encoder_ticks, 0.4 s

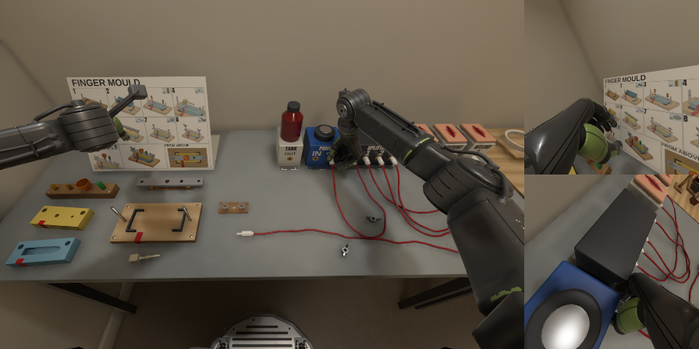R joints 70 27 -69 56 59 -93 120, 609 -238 48, 6 45 -89, -3 -89 -45, 8, tips 12 36 124, 21 59 126, 0 60 127, -13 54 122, -28 51 110. L joints 100 65 -106 118 30 -85 116, 538 365 222, 46 8 -89, -56 -75 -36, 25, tips 15 -27 125, 21 -66 125, 4 -67 125, -12 -67 122, -28 -69 109. Torso joints 461. Base. Head 0 50. Camera 95 0 576, 64 0 -76, 0 -100 0
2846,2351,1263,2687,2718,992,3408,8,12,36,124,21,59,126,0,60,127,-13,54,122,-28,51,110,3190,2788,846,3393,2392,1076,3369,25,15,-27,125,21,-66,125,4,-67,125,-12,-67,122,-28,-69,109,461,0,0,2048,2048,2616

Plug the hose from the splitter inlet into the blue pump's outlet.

2835,2387,1265,2765,2713,998,3396,0,21,81,97,19,31,113,4,42,118,-12,45,118,-28,51,110,3191,2792,847,3399,2391,1074,3369,25,15,-27,125,21,-67,125,4,-67,125,-12,-67,122,-28,-69,109,461,1,0,2049,2048,2616
